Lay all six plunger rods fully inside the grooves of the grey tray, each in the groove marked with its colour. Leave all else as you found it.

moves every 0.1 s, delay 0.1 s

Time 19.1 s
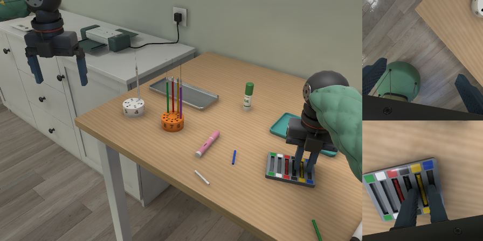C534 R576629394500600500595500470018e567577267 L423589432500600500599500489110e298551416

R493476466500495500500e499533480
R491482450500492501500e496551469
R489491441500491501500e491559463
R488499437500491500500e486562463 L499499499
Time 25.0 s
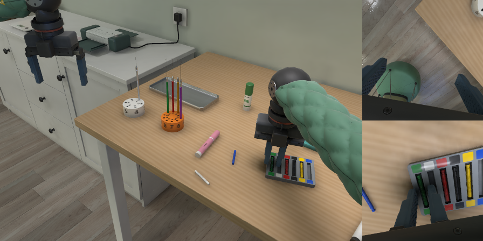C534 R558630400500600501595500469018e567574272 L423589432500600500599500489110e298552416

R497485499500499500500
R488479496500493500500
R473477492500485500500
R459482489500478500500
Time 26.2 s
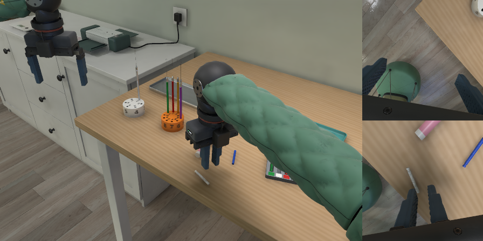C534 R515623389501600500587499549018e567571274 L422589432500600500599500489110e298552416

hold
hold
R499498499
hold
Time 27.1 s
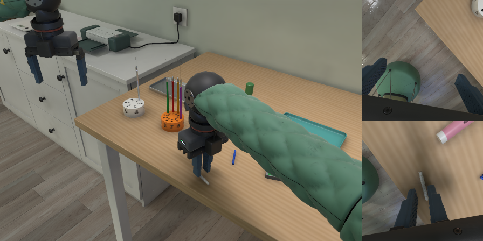C534 R512629389500600500582500557018e567571275 L423589432500600500599500489110e298552416

R500509499
R499504499
R499501499
hold
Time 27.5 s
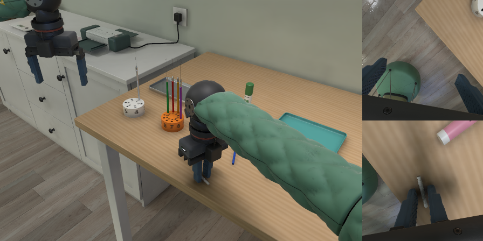C534 R513633389500600500582500557018e567571275 L423589432500600500599500489110e298552416

hold
hold
R499498499500500500482
hold
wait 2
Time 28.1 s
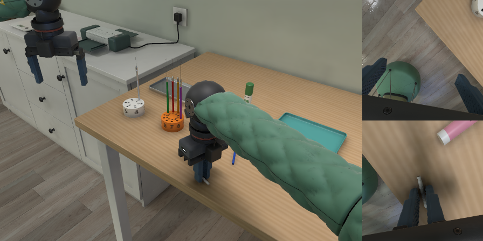C534 R513633389500600500582500557006e567571275 L423589432500600500599500489110e298552416

hold
hold
R500493499
R502483500500501500500
R511474502500506500500
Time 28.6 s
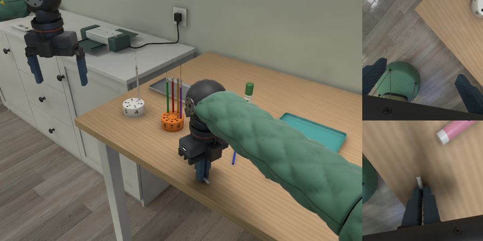C534 R513631389500600500582500557005e567571275 L423589432500600500599500489110e298552416

R527472504500515500500
R542478506500522500500
R551488508500526500500
R554496509500527499500
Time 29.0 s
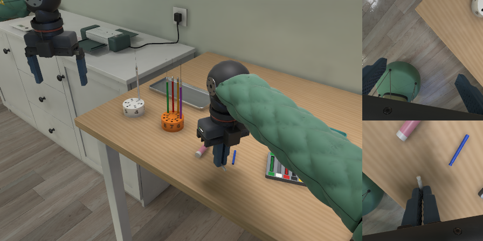C534 R526622391499600500593501536005e567572272 L423589432500600500599500489110e298552416

R555498510500527499500
R554500509500527499500
R554502509500528499500
R548504508500526499500
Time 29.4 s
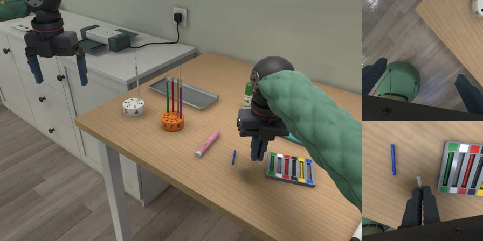C534 R549623396499600500600501497005e567574270 L423589432500600500599500489110e298552416

R536506506500521499500e500495509
R522506503500515499500e500497508
hold
R501498500
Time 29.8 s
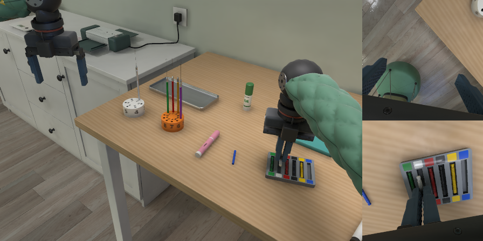C534 R563626398499600500595501470005e567574271 L423589432500600500599500489110e298551416

R499497499
R499498499
R499501499
R499505499
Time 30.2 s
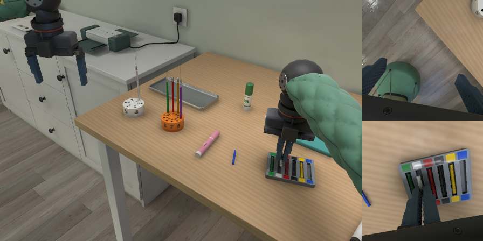C534 R563625398500600500595500470005e567574271 L422589432500600500599500489110e298551416

R499508499
R499508499
R499506499
R499503499
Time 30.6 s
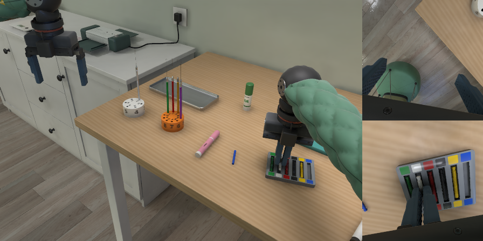C534 R563629398500600500595500470005e567574271 L423589432500600500599500489110e298551416

R499501499
hold
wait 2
R499498499500500500513
hold
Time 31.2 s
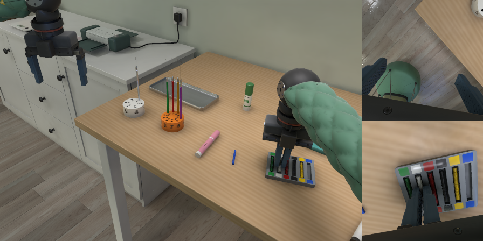C534 R563630398500600500595500470005e567575271 L423589432500600500599500489110e298551416

hold
hold
hold
hold
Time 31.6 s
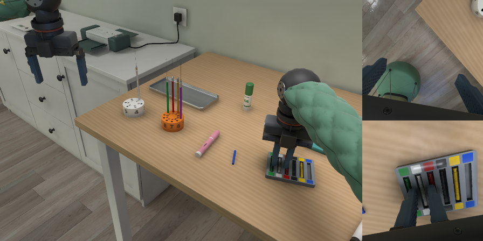C534 R563630398500600500595500470018e567575271 L423589432500600500599500489110e298551416

R498493499
R496484500
R485478504
R468476510500499500500
R453482515500497500500
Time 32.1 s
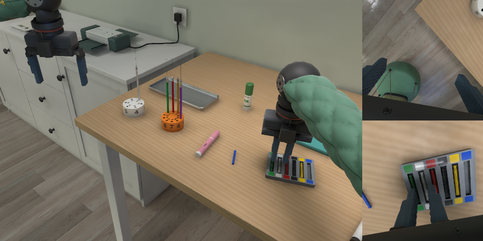C534 R561626399500600500595500470018e567573272 L423589432500600500599500489110e298551416

R444493518500497499500e496474531
R447503517500497500500
R460507513
R476505507
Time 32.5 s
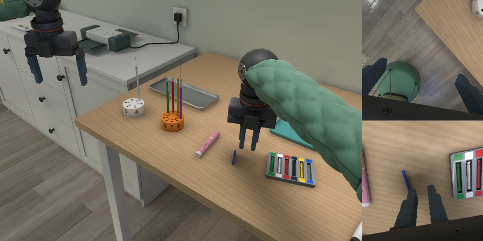C534 R540623406501600500597499474018e566564282 L422589432500600500599500489110e298551416

R489502502501499500500
hold
L499498499
hold
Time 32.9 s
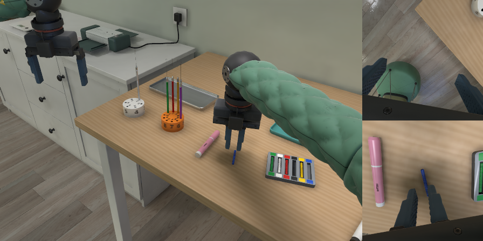C534 R534625408500600501597500475018e565561285 L423589432500600500599500489110e298551416

hold
R501506498 L499499499
R503514497
R503516498
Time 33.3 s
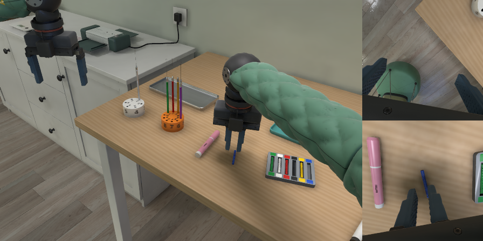C534 R534627408500600501597500475018e565562285 L422589432500600500599500489110e298551416

R502513499
R500509499499500500500
R499505499
hold
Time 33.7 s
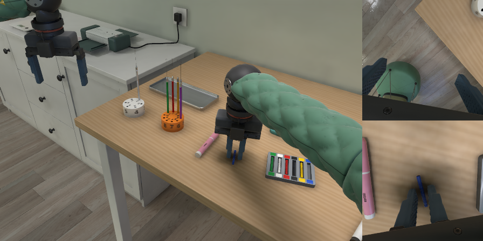C534 R535632408500600500597500475018e565563285 L423589432500600500599500489110e298551416

hold
hold
R499498499501500500482
hold
hold
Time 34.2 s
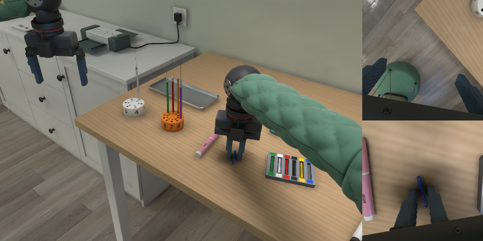C534 R535633408500600500597500475018e565563286 L423589432500600500599500489110e298551416

R499498499
hold
hold
R500492498
R502482497
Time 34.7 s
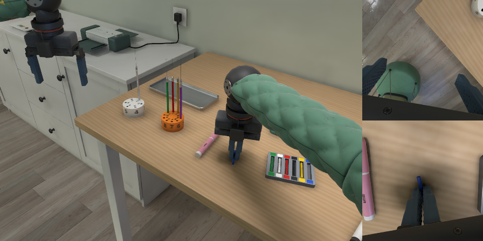C534 R535633408500600500597500475005e565563285 L423589432500600500599500489110e298551416

R513474494500501500500
R532472488e502509489
R549478482500502500500
R558490478500502500500
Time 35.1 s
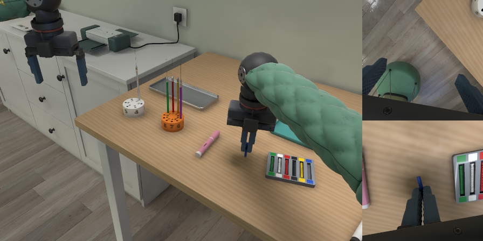C534 R545623405500600500597500474005e566565281 L423589432500600500599500489110e298551416

R562497477500502500500
R562502477499502499500
R555505480499502499500
R540507485500502499500
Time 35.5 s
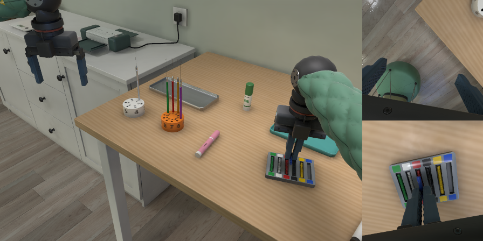C534 R571623396499600500596501471005e567575270 L423589432500600500599500489110e298551416

R525506490
R510502495 L498498499
hold
R499497499
